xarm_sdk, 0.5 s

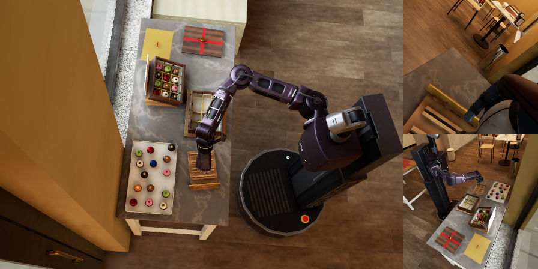R 512 -48 902, -1 1 -100, 19 98 1, 6, tips 13 26 105, 13 53 105, 6 36 62, -9 34 55, -18 33 50. Base. Camera 760 400 2683, -14 -32 -94, -98 20 8
arm.set_servo_cartesian([512.4, -48.1, 902.4, 179.6, -0.4, 169.1])
arm.set_gripper_position(68)
arm.move_thumb(12.8, 25.6, 104.8)
arm.move_index(13.2, 52.9, 105.2)
arm.move_middle(5.5, 36.5, 62.4)
arm.move_ring(-8.6, 33.7, 55.2)
arm.move_little(-17.7, 32.7, 49.8)
base.move(0.0, 0.0, 0.0)

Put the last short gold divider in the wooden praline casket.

arm.set_servo_cartesian([525.1, 8.6, 870.5, 180.3, -0.2, 170.4])
arm.set_gripper_position(71)
arm.move_thumb(12.8, 25.3, 104.4)
arm.move_index(13.1, 53.1, 105.1)
arm.move_middle(5.5, 36.5, 62.5)
arm.move_ring(-8.7, 33.9, 54.5)
arm.move_little(-17.7, 32.6, 49.8)
base.move(0.1, 0.1, 0.0)
